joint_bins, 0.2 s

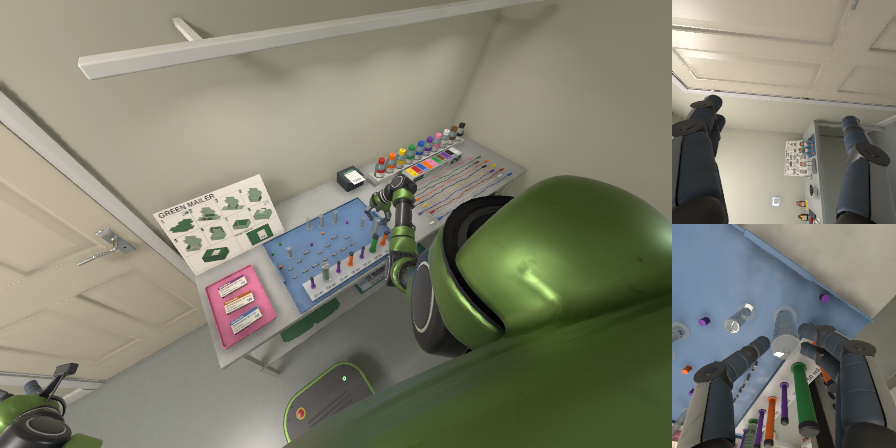R joints 43 27 70 39 -89 103, 539 -555 106, -1 0 -100, -81 -58 0, 31, tips 0 -24 145, 12 24 146, -12 24 146. L joints 34 -12 143 0 -80 0, 467 482 388, 83 56 0, 0 0 -100, 126, tips 0 75 145, 12 -74 147, -12 -74 147. Torso joints 750. Base. Head -33 52. Camera 96 -43 899, 52 -34 -78, -55 -84 0

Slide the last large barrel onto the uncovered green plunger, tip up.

128 128 128 128 128 128 48 128 130 128 128 126 128 128 126 128 128 128 128 128 128 128 255 128 128 128 128 128 128 128 128 128 128 128 128 128 128 128
